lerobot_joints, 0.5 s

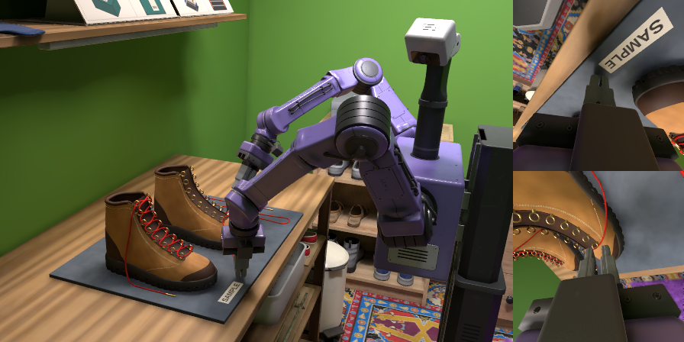R joints 143 19 45 102 -22 -37 86, 526 20 145, 27 50 -82, -45 -69 -57, 12. L joints 166 32 0 126 -20 -41 144, 428 260 36, 12 -23 -97, 87 49 0, 3. Torso joints 601. Base. Camera 58 1267 671, 30 -89 -34, -94 -33 4
{"right_j1.pos": 142.5, "right_j2.pos": 18.8, "right_j3.pos": 44.8, "right_j4.pos": 102.0, "right_j5.pos": -21.8, "right_j6.pos": -37.4, "right_j7.pos": 86.5, "right_grip.pos": 13, "left_j1.pos": 165.7, "left_j2.pos": 32.2, "left_j3.pos": 0.2, "left_j4.pos": 126.3, "left_j5.pos": -19.5, "left_j6.pos": -41.3, "left_j7.pos": 144.4, "left_grip.pos": 3, "t1.pos": 601.0, "forward.pos": 0.0, "left.pos": 0.0, "turn_left.pos": 0.0}

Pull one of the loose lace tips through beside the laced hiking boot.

{"right_j1.pos": 120.7, "right_j2.pos": 29.8, "right_j3.pos": 54.1, "right_j4.pos": 91.0, "right_j5.pos": 0.2, "right_j6.pos": -42.9, "right_j7.pos": 92.3, "right_grip.pos": 13, "left_j1.pos": 165.9, "left_j2.pos": 32.3, "left_j3.pos": 0.2, "left_j4.pos": 126.3, "left_j5.pos": -19.4, "left_j6.pos": -41.6, "left_j7.pos": 144.3, "left_grip.pos": 0, "t1.pos": 600.3, "forward.pos": 0.0, "left.pos": 0.0, "turn_left.pos": 0.0}
